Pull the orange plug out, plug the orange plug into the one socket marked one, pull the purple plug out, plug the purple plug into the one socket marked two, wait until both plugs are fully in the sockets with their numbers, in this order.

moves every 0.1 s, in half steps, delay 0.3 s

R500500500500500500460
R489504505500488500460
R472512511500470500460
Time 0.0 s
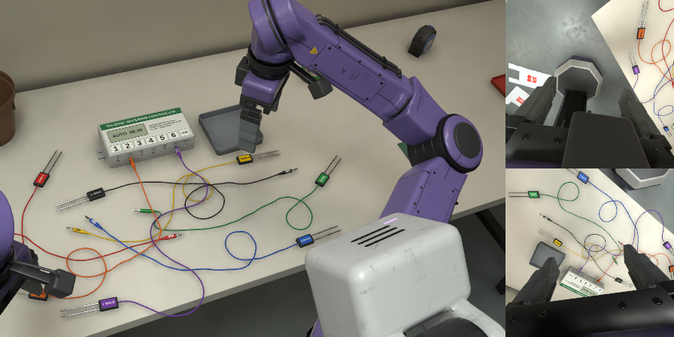C551 R523689425500600500462500407094e594675407 L442694337500600500538500593094e455640254

R450524520500444500466
R430534529500424500500
R417542534500410500500
R412546534500404500500
R412548534501402502500
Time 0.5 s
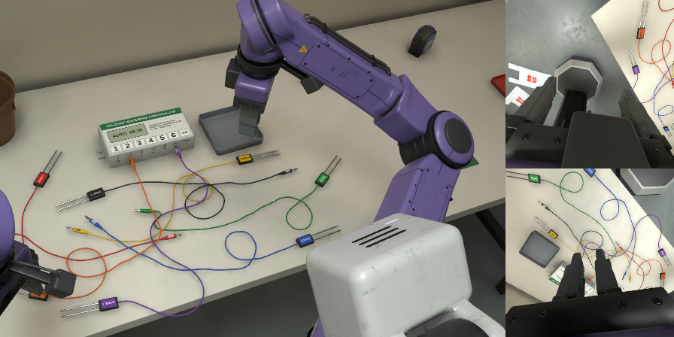C551 R518692427500600500482500402020e591676409 L442694337500600500538500593094e455640254

R415548535501400502500
R417550534501400502500
R417552534503402501500
R417556534503402501500
R419558533502402504500e430516509
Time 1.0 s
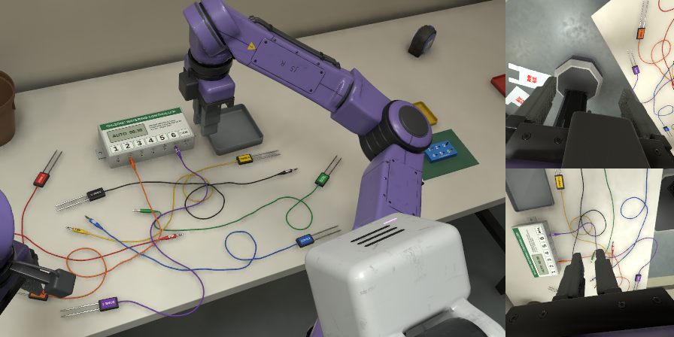C551 R500702435501600499550499414020e576678415 L442694337500600500538500593094e455640254

R420560533501402502500e429520501
R422564532501402502500
R424566531503402501500
R428570530501402502500
R437564526502412504500
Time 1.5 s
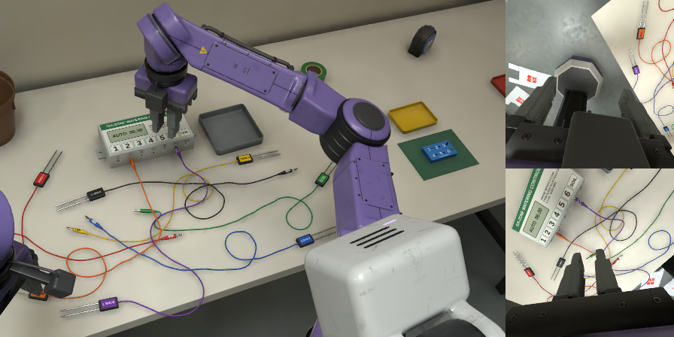C551 R482714442501600499595499469020e561681417 L442694337500600500538500593094e456640254

R450554520502426504500
R469536513503450501500
R483520507503474501500
hold
R500502500501498502500
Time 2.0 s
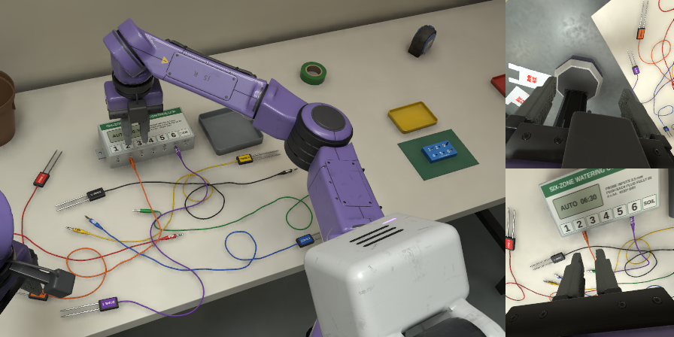C551 R469727448500600499595500532020e546684416 L442694337500600500538500593094e455640254

hold
hold
R500524500
R499550498
R499574498
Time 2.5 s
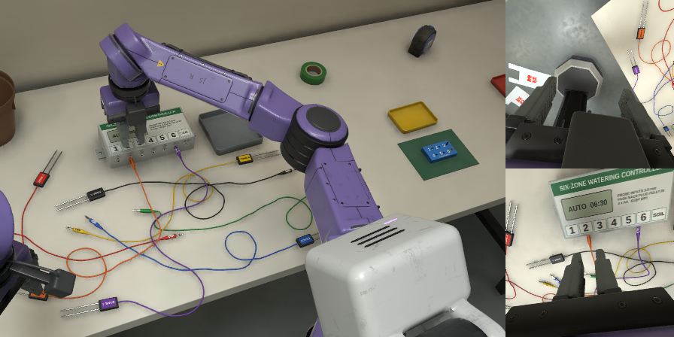C551 R468729448500600500592500539020e545684416 L442694337500600500538500593094e455640254

R500582500
R500576500e498536496
R500564500e498530496
R499546498
R500528500
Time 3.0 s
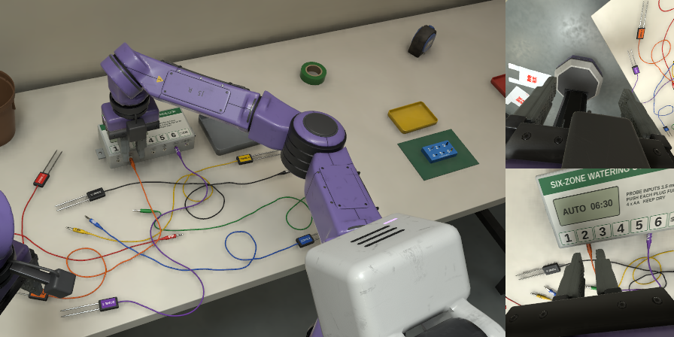C551 R468741448500600500592500539020e545688416 L442694337500600500538500593094e455640254

R500514500
hold
hold
hold
R500500500500500500480
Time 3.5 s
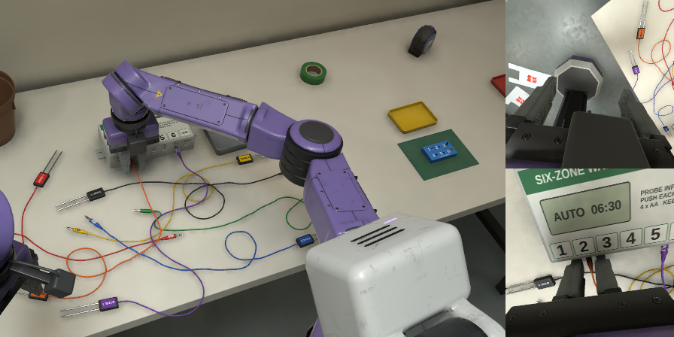C551 R468749448500600500592500539020e545692415 L442694337500600500538500593094e455640254

hold
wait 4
R503500492
R505500487
R510498477
R513498469
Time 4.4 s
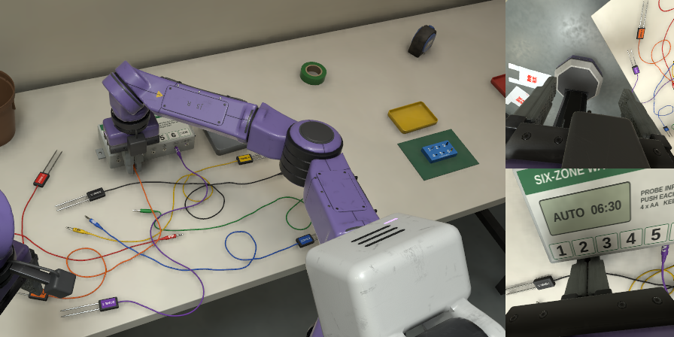C551 R468749448500600500592500539006e545692415 L442694337500600500538500593094e455640254

R508498467
R498498473
R483500481
R473502487
R472500494
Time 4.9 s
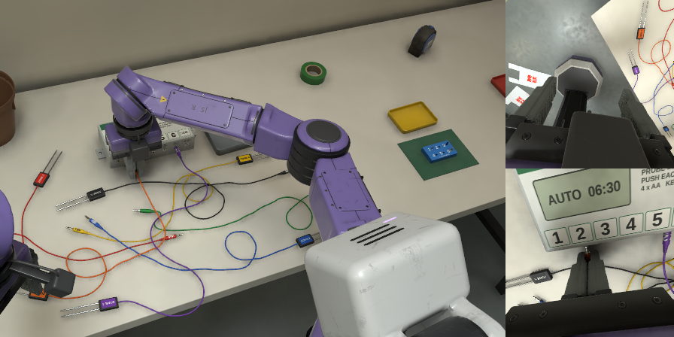C551 R469749444500600500592500539006e548692416 L442694337500600500538500593094e455640254

R476498499
R486498502
hold
hold
R500500500
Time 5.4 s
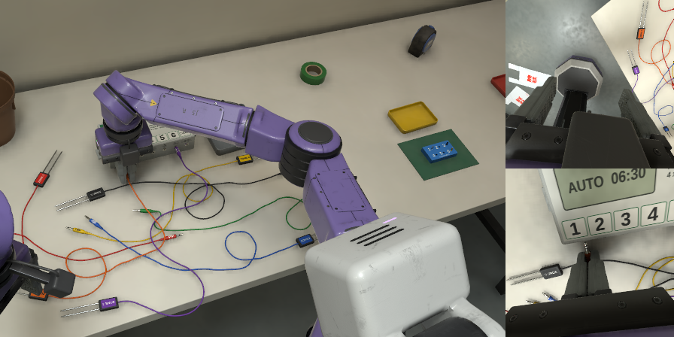C551 R465749442500600500592500539006e544692415 L442694337500600500538500593094e455640254

hold
hold
R499500503
R497500508
R493500516
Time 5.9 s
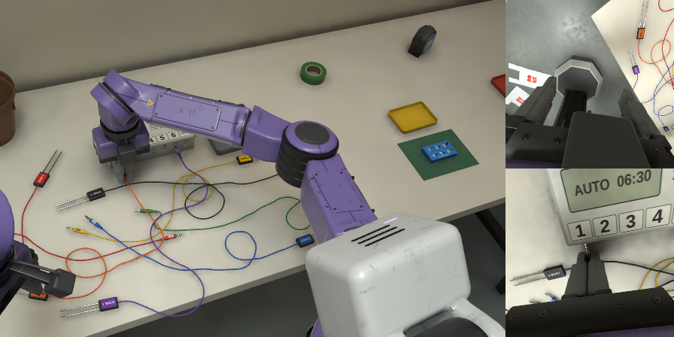C551 R464749442500600500592500539006e543693415 L442694337500600500538500593094e455640254

R492500518
R491500519
R491500521
R492500518
R492500518
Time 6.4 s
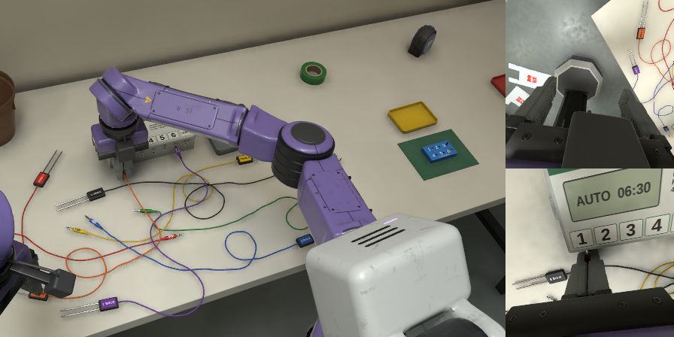C551 R463749444500600500592500539006e541692414 L442694337500600500538500593094e455640254

hold
hold
R498500505
R501500497
hold
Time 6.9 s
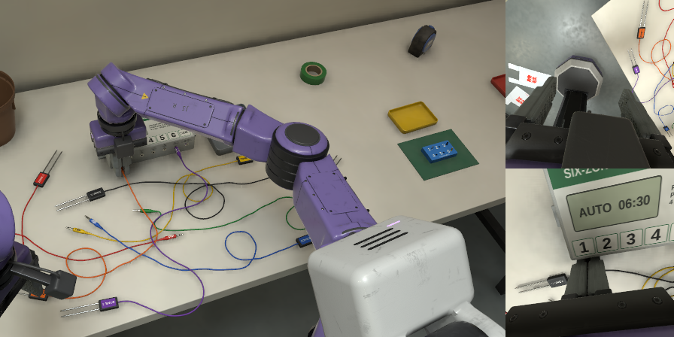C551 R462749446500600499592500539006e539692414 L442693336500600500538500593094e455640254

hold
hold
hold
R499500498500500500514
R499498498
R500492500
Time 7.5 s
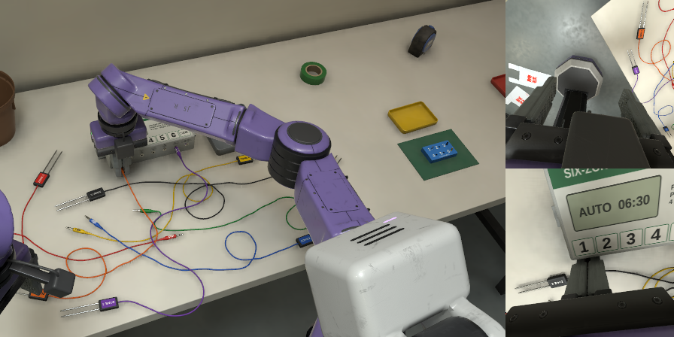C551 R462749446500600500592500539006e540692414 L442694337500600500538500593094e455640254

R501482502
R507470501
R519460503
R545460514
R572468529
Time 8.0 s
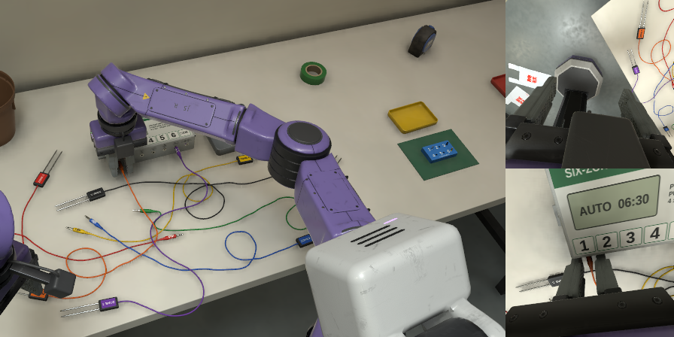C551 R462748446500600500592500539020e540692414 L442694337500600500538500593094e455640254

R591482538
R597494540
R597506540
R591516538
R567528531
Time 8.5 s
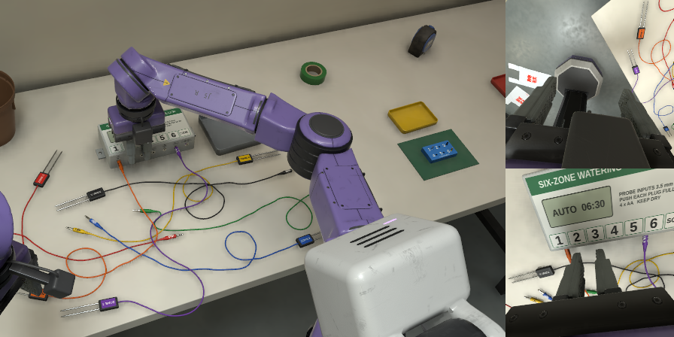C551 R472741450499600501592500539020e550688416 L442694337500600500538500593094e455640254

R541536520
R515536511
R506532504
hold
hold
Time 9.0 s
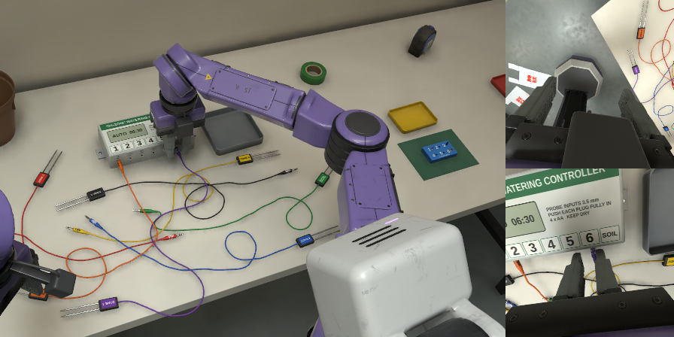C551 R489745457499600500592500539020e563686417 L442694337500600500538500593094e455640254

R500502500
hold
hold
hold
R500500500500500500480
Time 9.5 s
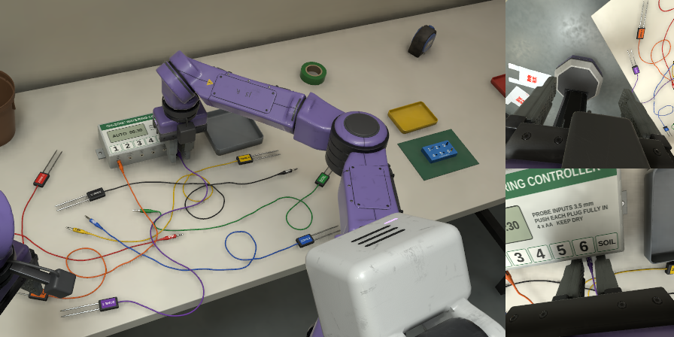C551 R490749457500600500592500539020e563687417 L442694337500600500538500593094e455640254

hold
hold
hold
hold
hold
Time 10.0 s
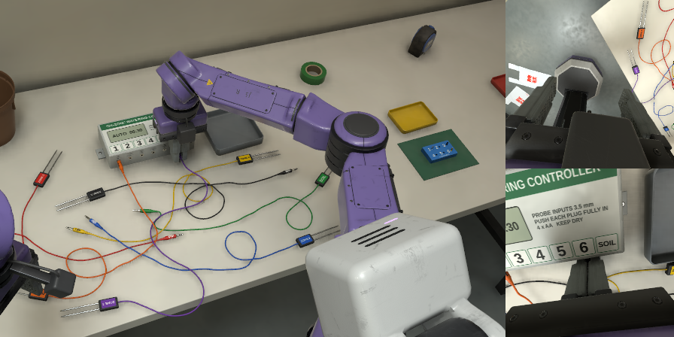C551 R490750458500600500592500539006e563687417 L442694337500600500538500593094e455640254

R503500492
R505500487
R510500477
R510498468
R505498464
R491498467
R471500471e483514501
R451502470
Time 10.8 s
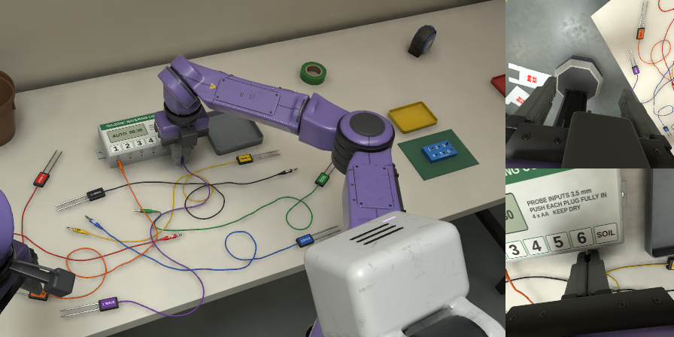C551 R491749454500600501592500539006e565687417 L442694337500600500538500593094e455640254

R437502468
R426498468
R426498472
R430498477
R443500487
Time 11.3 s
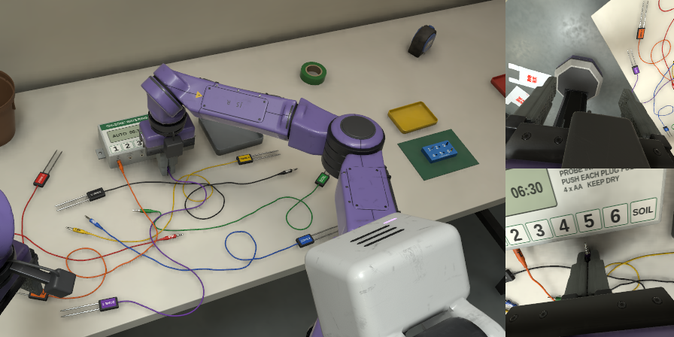C551 R483750448500600500592500539006e562689417 L442694337500600500538500593094e455640254

R458500493
R476500499
hold
hold
hold
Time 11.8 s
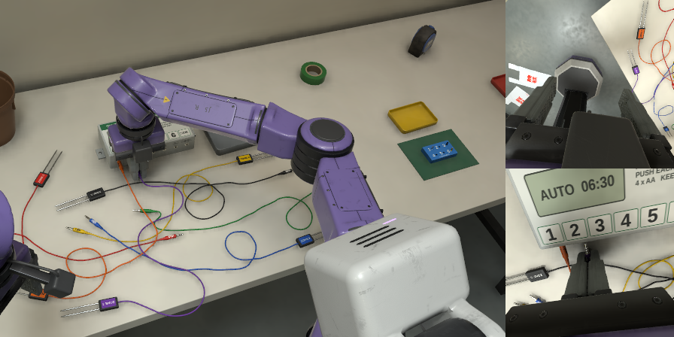C551 R470750444500600500592500539006e550691416 L442694337500600500538500593094e455640254

R499500503
R497500508
R493500514
R492498518
R491498521
R489500522
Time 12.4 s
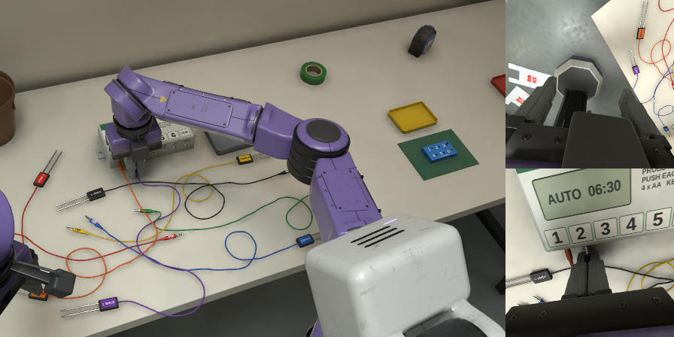C551 R469750445500600500592500539006e548692416 L442694337500600500538500593094e455640254

R492500518
R492500516
R495500513
hold
R499500503
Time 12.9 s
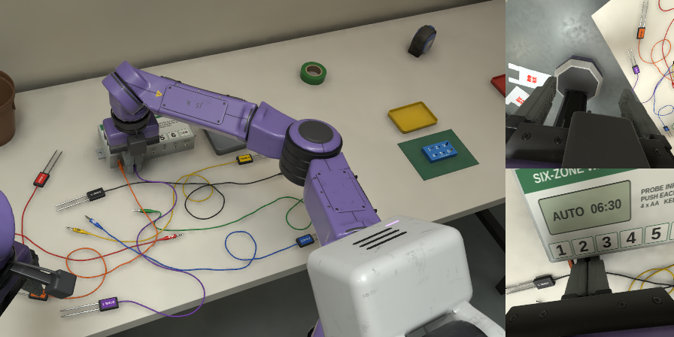C551 R468749448500600499592500539006e544692415 L442693336500600500538500593094e456640254

R501500497
hold
L500500500
hold
hold
